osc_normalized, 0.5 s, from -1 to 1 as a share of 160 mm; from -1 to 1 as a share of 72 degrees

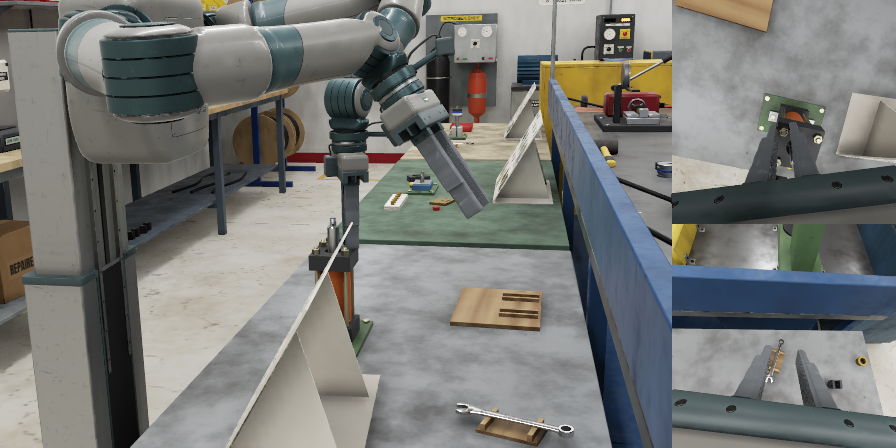R 654 -342 333, 57 -10 -82, -18 -98 0, 38. L 424 -2 188, 0 0 -100, 33 -94 0, 18. Base. Camera 676 -1420 561, -19 95 -23, 98 19 -3

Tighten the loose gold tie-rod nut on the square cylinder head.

[0.000, 0.000, 0.000, 0.000, 0.000, 0.000, 0.40, 0.003, 0.000, -0.001, -0.002, -0.002, -0.040, 1.00, 0.000, 0.000, 0.000]
